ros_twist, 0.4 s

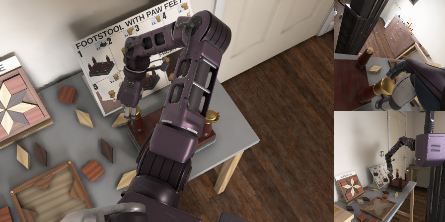R 261 -397 213, 1 1 -100, -6 100 1, 55, tips 12 5 105, 20 72 105, 6 73 105, -9 33 51, -19 34 46. Base. Camera -27 47 1314, 16 -39 -91, -93 -37 -1

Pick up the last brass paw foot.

twist: {linear: {x: -0.021, y: -0.146, z: 0.041}, angular: {x: -0.06, y: -0.25, z: -1.09}}
gripper: {position: 0.055}
thumb: {thumb_x: 0.000, thumb_y: 0.000, thumb_z: 0.000}
index: {index_x: 0.000, index_y: 0.000, index_z: 0.000}
middle: {middle_x: 0.000, middle_y: 0.000, middle_z: 0.000}
ring: {ring_x: 0.000, ring_y: 0.001, ring_z: 0.006}
little: {little_x: 0.001, little_y: -0.003, little_z: 0.006}
cmd_vel: {linear: {x: 0.000, y: 0.000}, angular: {z: 0.000}}
